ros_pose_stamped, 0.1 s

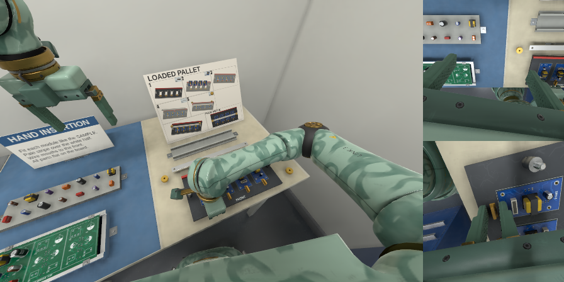R 290 -33 33, 0 0 -100, 98 21 0, 19. L 456 243 288, 0 0 -100, 0 -100 0, 110. Base. Head -10 50. Camera 152 -13 522, 63 -11 -77, -17 -98 0
right_pose: {position: {x: 0.2896, y: -0.0328, z: 0.0325}, orientation: {x: 0.630, y: 0.776, z: 0.001, w: 0.003}}
right_gripper: {position: 0.0187}
left_pose: {position: {x: 0.4559, y: 0.2427, z: 0.2879}, orientation: {x: -1.000, y: 0.000, z: 0.001, w: 0.000}}
left_gripper: {position: 0.1100}
base: {forward: 0.0000, left: 0.0000, turn_left: 0.000}
head: {pan: -0.176, tilt: 0.874}

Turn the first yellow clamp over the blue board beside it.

right_pose: {position: {x: 0.2900, y: -0.0327, z: 0.0321}, orientation: {x: 0.630, y: 0.777, z: 0.001, w: 0.002}}
right_gripper: {position: 0.0000}
left_pose: {position: {x: 0.4560, y: 0.2425, z: 0.2879}, orientation: {x: -1.000, y: 0.000, z: 0.000, w: 0.000}}
base: {forward: 0.0001, left: 0.0000, turn_left: 0.000}
